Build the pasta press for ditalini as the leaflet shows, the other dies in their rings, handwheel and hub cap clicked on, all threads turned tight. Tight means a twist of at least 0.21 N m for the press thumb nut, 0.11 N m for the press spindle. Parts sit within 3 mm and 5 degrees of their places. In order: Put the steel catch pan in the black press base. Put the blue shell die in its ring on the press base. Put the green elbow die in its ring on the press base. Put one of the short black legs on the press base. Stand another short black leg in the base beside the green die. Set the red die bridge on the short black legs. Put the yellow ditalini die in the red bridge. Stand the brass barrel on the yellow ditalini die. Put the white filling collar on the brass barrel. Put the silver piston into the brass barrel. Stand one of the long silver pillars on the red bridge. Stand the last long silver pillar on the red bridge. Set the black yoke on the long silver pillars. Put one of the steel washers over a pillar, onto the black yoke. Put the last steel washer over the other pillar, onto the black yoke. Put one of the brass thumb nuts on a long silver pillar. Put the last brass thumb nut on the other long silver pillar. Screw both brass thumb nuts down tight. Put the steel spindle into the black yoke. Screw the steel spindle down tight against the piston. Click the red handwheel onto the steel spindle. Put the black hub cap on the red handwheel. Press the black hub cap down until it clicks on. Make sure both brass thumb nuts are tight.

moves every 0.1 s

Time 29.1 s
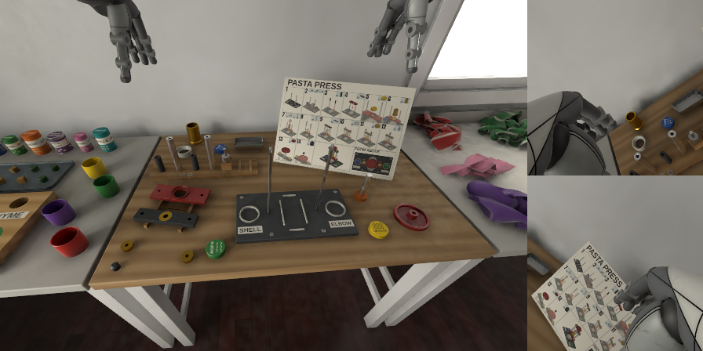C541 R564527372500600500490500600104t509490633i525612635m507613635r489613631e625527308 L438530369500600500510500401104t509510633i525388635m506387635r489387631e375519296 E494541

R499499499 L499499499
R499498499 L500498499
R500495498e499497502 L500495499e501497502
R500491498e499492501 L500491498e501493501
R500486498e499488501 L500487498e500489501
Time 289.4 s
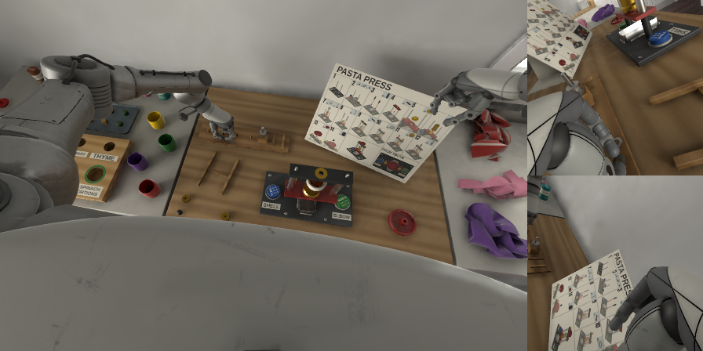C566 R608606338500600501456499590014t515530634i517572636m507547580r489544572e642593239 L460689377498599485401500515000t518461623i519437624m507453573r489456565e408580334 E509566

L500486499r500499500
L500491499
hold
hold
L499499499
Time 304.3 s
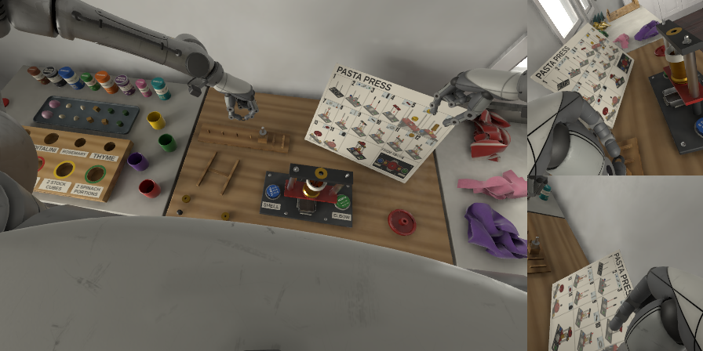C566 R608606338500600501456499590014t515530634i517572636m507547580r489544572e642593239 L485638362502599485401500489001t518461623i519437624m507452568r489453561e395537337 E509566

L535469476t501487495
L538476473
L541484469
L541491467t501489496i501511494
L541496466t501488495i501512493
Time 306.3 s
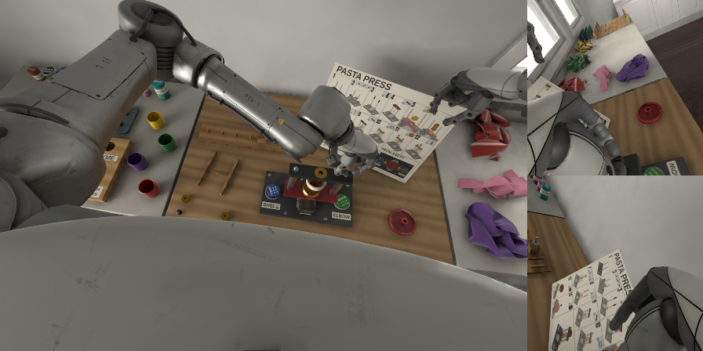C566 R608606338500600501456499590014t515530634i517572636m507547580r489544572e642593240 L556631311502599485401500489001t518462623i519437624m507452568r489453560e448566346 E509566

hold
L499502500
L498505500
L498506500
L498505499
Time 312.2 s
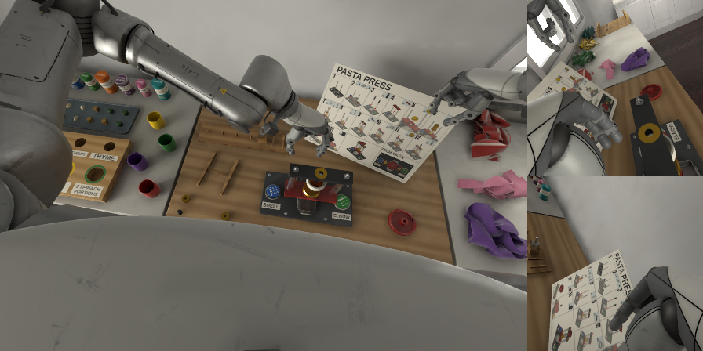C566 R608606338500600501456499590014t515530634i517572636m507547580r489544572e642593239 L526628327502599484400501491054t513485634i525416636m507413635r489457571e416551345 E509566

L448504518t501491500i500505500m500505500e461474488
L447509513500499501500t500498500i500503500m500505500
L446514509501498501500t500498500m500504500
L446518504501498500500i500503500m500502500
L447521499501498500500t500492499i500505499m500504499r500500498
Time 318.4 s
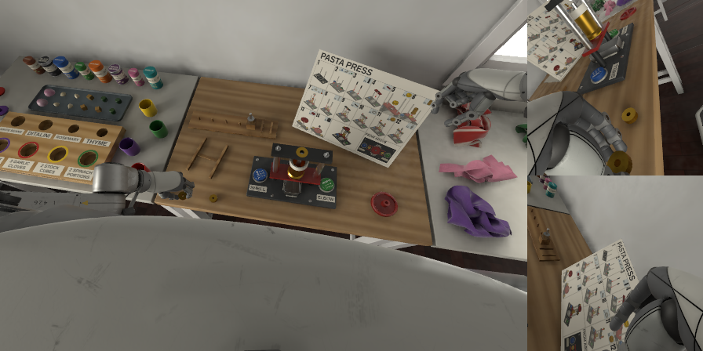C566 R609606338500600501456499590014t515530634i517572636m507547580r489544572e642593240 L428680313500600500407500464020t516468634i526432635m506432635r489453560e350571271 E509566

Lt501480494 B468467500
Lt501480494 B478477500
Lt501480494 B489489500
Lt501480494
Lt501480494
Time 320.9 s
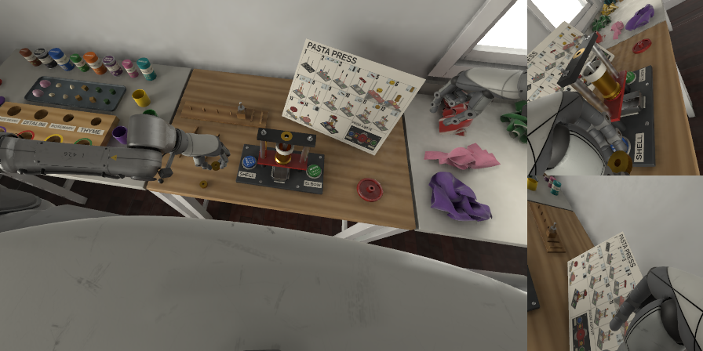C566 R608606339500600501456499590014t515530634i517572636m507547580r489544572e643593240 L464651329500600500406500466020t516468634i526432635m507432635r489453560e361572296 E509566

L535468521500511500500t500480494
L535466520500513500500t500480494
L535465519500515500500t500480494
L535465519500516500500t500480494
L537470518500517499500t500480494
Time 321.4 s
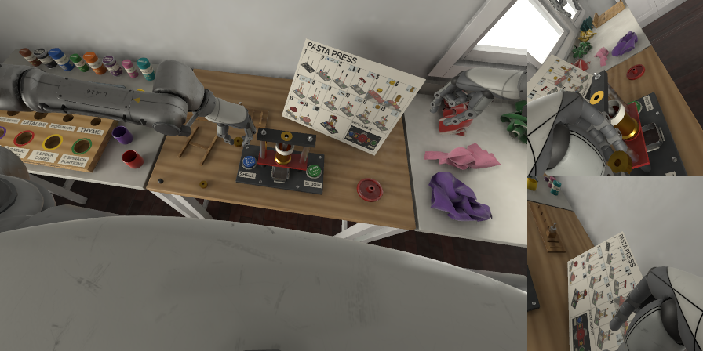C566 R608606339500600501456499590014t515530634i517572636m507547580r489544572e643593240 L483634341500600500400500491020t516468634i526432635m507432635r489453560e375560320 E509566

L539477516500518499500t500480494
L535486513500515500500t500480494
L528494509500511500500t500480494
L517499504500507500500t500480494
L506499500t500480494
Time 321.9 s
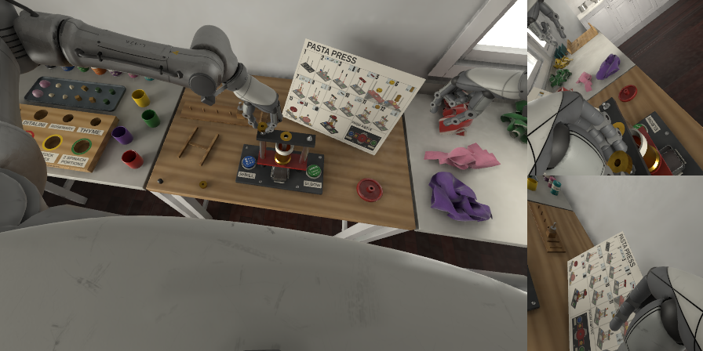C566 R608606338500600501456499590014t515530634i517572636m507547580r489544572e642593239 L499628347500600500401500515020t516468634i526432635m507432635r489453560e392553334 E509566

Lt500480494
L498499499t500480494
Lt500480494
L499501499t500480494m500510496
L498504499501500499500t500480494
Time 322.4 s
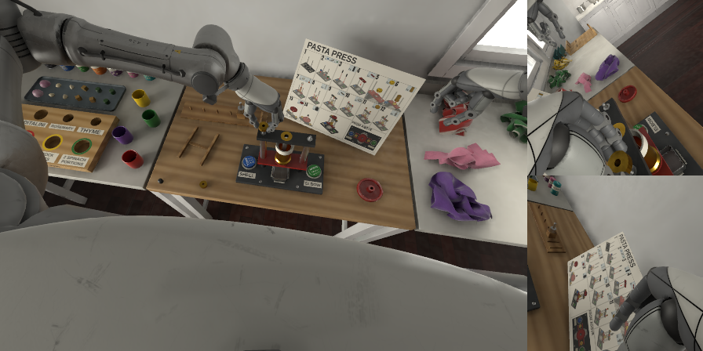C566 R608606338500600501456499590014t515530634i517572636m507547580r489544572e642593240 L499628347500600500401500516020t516468634i526432635m507432635r489453560e393553335 E509566

L498506498t500480494
L498505498t500480494
L498504499t500480494
L499504499t500480494
L499503499t500480494
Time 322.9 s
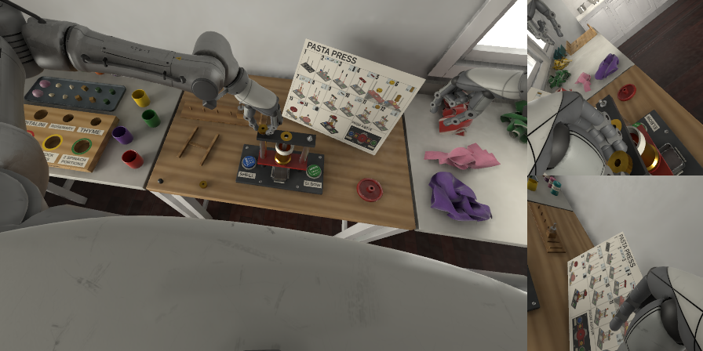C566 R608606338500600501456499590014t515530634i517572636m507547580r489544572e642593240 L499631347501600501401501516020t516468634i526432635m507432635r489453560e392555334 E509566

L499502499t500480494
Lt500480494
Lt500480494
Lt500480494m499510496
Lt500480494
Lt500482494i499510497m499509496
Lt500492498i499504499m500504499
Lt500501500i499500500m501500500
L499499499i500499500m501499500
Li500499500m500499500
Lt500501500i500499500
Lt500502500i500498500m500498500
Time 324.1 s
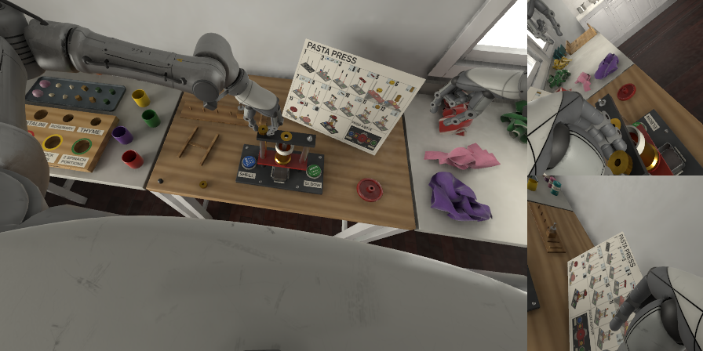C566 R608606338500600501456499590014t515530634i517572636m507547580r489544572e642593240 L499631347501600501401500516024t515470634i526429636m507430636r489453560e392556334 E509566

Lt499505500i500494500m500493500r500501502
Lt499507500i500493500m500490499r500502505
Lt499505500m499494500r500501506
L498499499r500501506
Lr500501505
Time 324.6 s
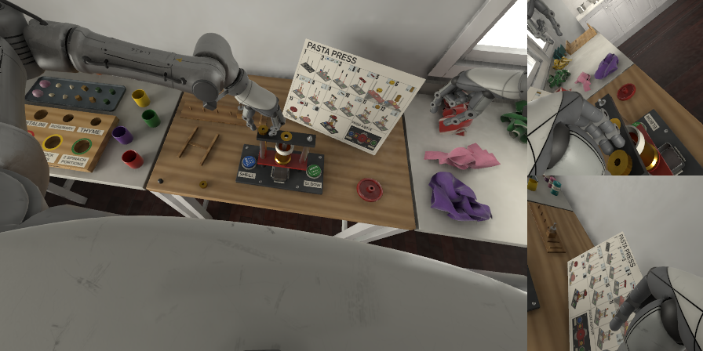C566 R608606338500600501456499590014t515530634i517572636m507547580r489544572e642593240 L499631347501600501401500516039t514477634i526422636m507421636r489455567e392556334 E509566

Lr500502504
Lr500501503
hold
L498496498t500499500m500501500
L495487498500498500500
L488480498500495500500
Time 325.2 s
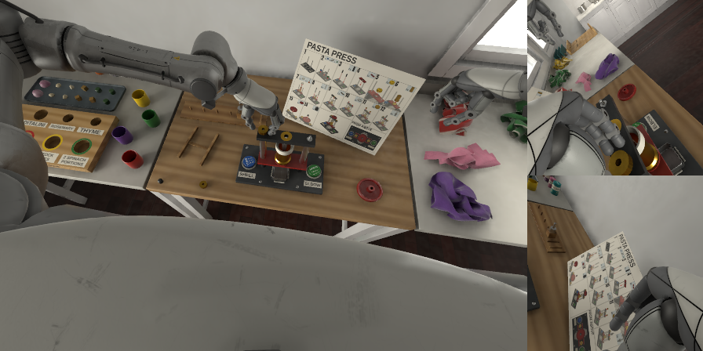C566 R608606338500600501456499590014t515530634i517572636m507547580r489544572e642593240 L498629347501600501401500514038t514476634i526422636m507422636r489456571e391554333 E509566

L473483495500490500500e475486484
L459494493500485500500
L454511491500482500500
L457527489500481500500
L463537486500481500500
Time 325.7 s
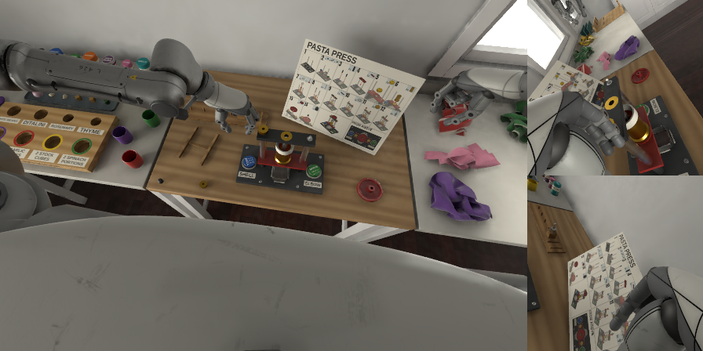C566 R608606338500600501456499590014t515530634i517572636m507547580r489544572e643593240 L480630344500600501401500487038t514476634i526422636m507422636r489456571e373555319 E509566

L467542485500481500500
L468543483500481500500
L468543483500481500500
L468543483500481500500
L467544483500481500500
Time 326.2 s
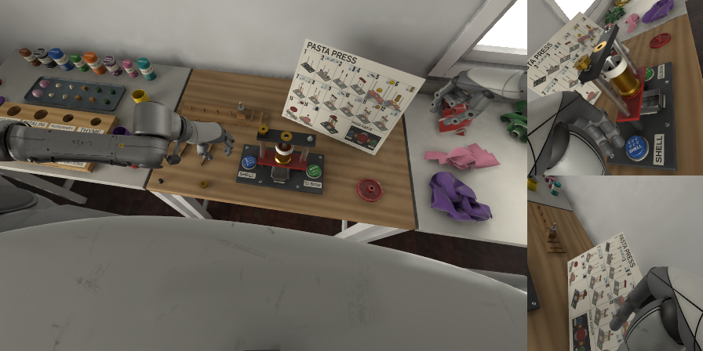C566 R608606339500600501455499590014t515530634i517572636m507547580r489544572e643593240 L462653336500600500412500453038t514476634i526422636m507422636r489456571e361574296 E509566

L467543484501481500500
L468543484501481500500
L469541485500482500500
L472537486500484501500
L480527490501488501500
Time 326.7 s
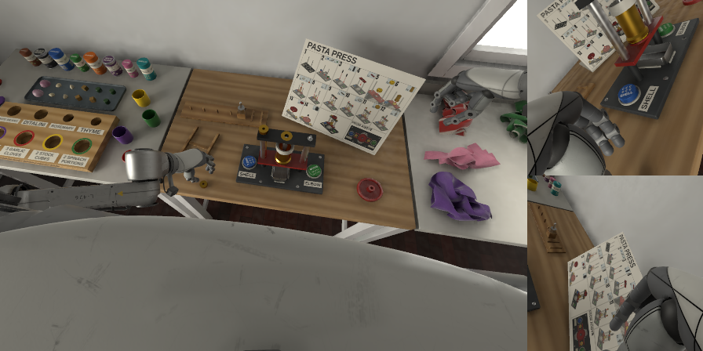C566 R609606339500600501456499590014t515530634i517572636m507547580r489544572e643593240 L446674328500600499432500427038t514476634i526422636m507422636r489456571e358589270 E509566

L488517494501492500500
L495507497
hold
hold
hold
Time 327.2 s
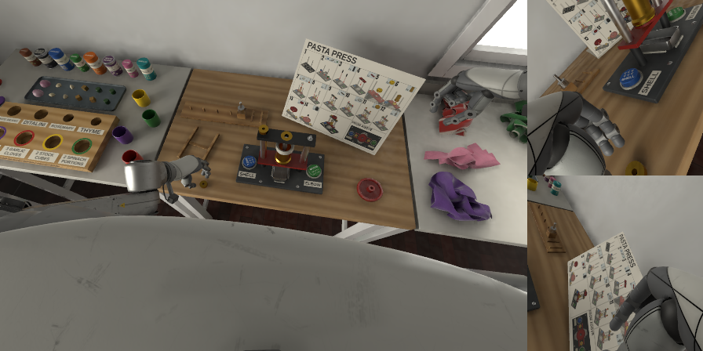C566 R609606339500600501456499590014t515530634i517572636m507547580r489544572e643593240 L442679327500600500437500422038t514476634i526422636m507422636r489456571e359593264 E509566

hold
L501499499
hold
hold
L500505500
L500511500
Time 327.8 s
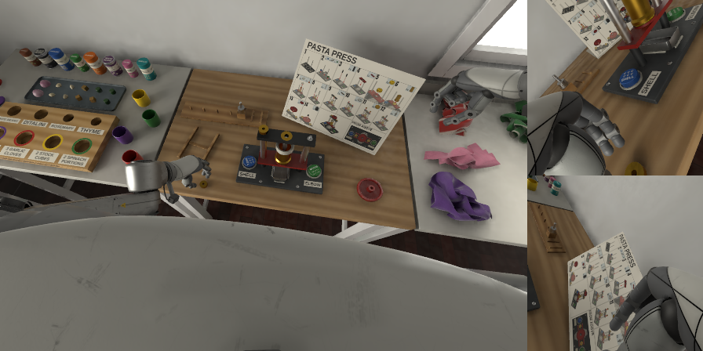C566 R609606339500600501456499590014t515530634i517572636m507547580r489544572e643593240 L443680327500600500437500422038t514476634i526422636m507422636r489456571e359594264 E509566

L500517499500500501500
L500521499
L500519499
L500513499t500498500i500502500m500503500
L499507500t501495500i500506500m500506500
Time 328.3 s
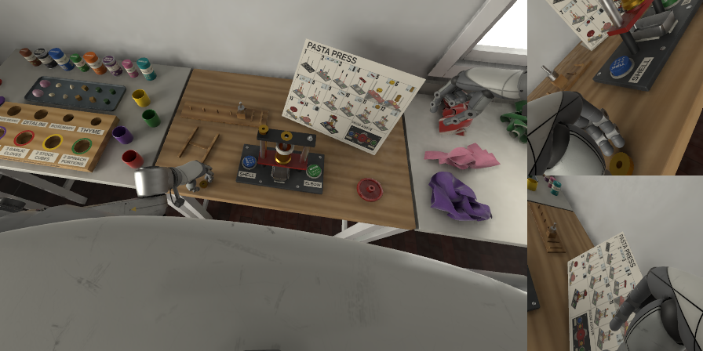C566 R609606339500600501456499590014t515530634i517572636m507547580r489544572e643593240 L443689327500600500437500422037t514476634i526422636m507423636r489456571e363600263 E509566

L499504500
Lt501495500i500506500m500506500
Lt501496500i500506500m500506500
Lt501496500i500506500m500506500
Lt500501500i500506500m500501499
